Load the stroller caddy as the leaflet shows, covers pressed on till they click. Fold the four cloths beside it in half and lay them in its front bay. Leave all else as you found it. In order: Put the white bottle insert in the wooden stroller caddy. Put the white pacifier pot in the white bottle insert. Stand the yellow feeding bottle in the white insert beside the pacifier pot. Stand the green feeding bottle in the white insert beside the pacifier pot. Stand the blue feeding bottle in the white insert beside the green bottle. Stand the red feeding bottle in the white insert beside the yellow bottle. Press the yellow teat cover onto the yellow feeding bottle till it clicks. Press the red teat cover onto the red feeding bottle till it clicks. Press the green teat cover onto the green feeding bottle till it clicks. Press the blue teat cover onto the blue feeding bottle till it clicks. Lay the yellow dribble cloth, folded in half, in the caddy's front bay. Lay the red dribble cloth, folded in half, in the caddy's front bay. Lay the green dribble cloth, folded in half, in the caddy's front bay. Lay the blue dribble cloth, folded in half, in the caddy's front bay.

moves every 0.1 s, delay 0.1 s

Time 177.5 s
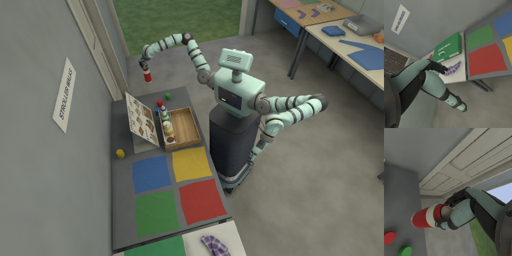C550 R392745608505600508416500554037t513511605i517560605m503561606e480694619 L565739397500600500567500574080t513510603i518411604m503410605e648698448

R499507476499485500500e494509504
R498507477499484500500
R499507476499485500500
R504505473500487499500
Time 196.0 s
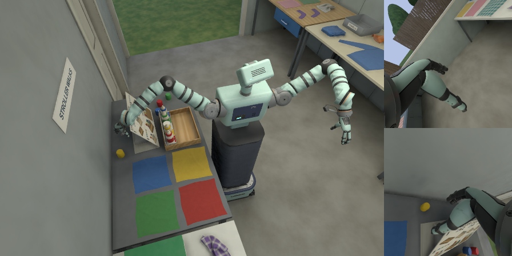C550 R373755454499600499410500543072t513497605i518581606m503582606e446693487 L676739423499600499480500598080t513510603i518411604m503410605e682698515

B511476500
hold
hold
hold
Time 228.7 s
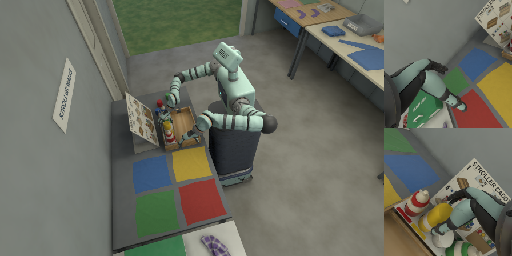C550 R435790506505599490409501459079t513493604i518586605m504585605e460758594 L482739422500600500597500523080t513510603i518411604m503410605e578698416

R500471503
R498472511
R495475520
R493486529500501500500
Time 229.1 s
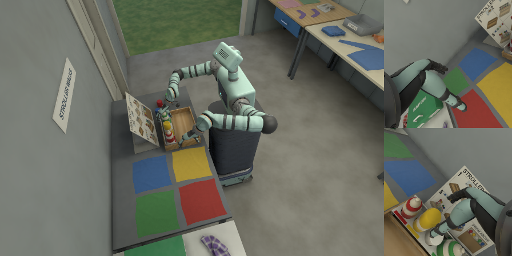C550 R435779509505599490409501459081t513492604i518586605m504586605e458752595 L482739421500600500597500523080t513510603i518411604m503410605e578698416

R491496535501502500500
R489500537502503500500
R489500537502503501500
R490501536502503501500
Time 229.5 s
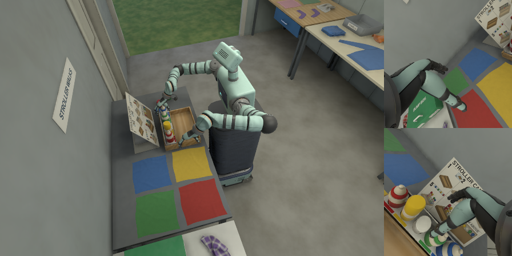C550 R430778526504600492407500463081t513492604i518586605m504586605e460750611 L482739422500600500597500523080t513510603i518411604m503410605e578698416

R490501536502503501500
R489500536502503500500
R489500536502503500500
R490501537502503501500
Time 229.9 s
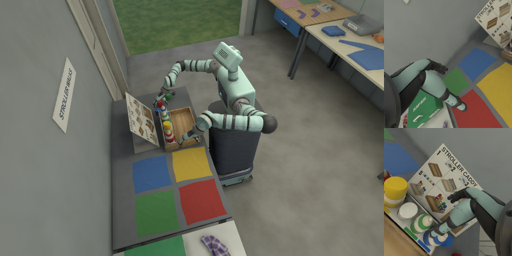C550 R425778542503600495406501467081t513492604i518586605m504586605e465749623 L482739422500600500597500523080t513510603i518411604m503410605e578698416

R490501537
R489500536502503501500
R489500536502503501500
R490501536502503500500
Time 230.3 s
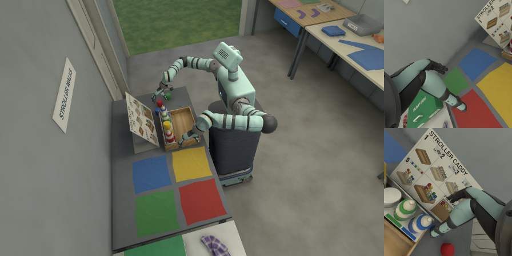C550 R420779558501600497404500471081t513492604i518586605m504586605e471747635 L482739422500600500597500523080t513510603i518411604m503410605e578698416

R490500536502503500500
R490500536502503501500
R490501535501503501500
R490508531
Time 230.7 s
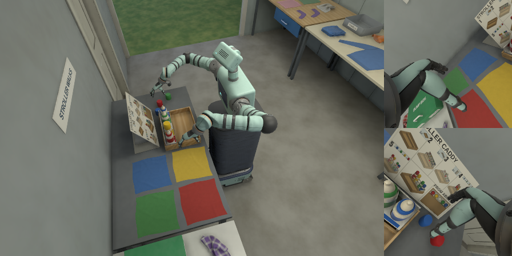C550 R416780574500600499403500475081t513492604i518586605m504586605e478745643 L482739422500600500597500523080t513510603i518411604m503410605e578698416

R490514528e512508512
R491516527
R491516526
R491516526
